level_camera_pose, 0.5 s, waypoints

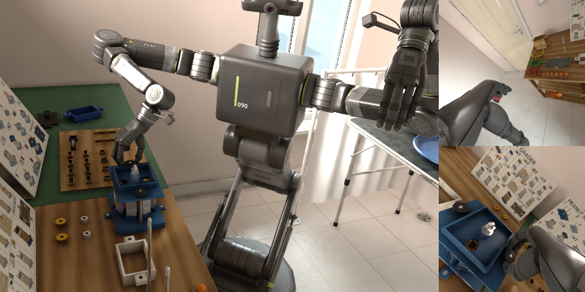R -217 684 1126, -1 100 0, -85 0 -53, 21, tips 16 28 124, 24 64 125, 6 64 125, -10 41 64, -21 39 58. L 388 339 839, 0 100 0, 40 0 91, 96, tips 15 12 123, 21 -106 124, 4 -106 125, -13 -107 122, -28 -104 102. Base. Camera 816, 4 47 88, 100 -8 0
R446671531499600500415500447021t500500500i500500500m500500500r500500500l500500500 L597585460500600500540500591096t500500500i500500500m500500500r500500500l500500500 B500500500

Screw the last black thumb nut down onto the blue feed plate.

R446671531500600500401500488006t502522493i498489497m500489496r500500495l501501496
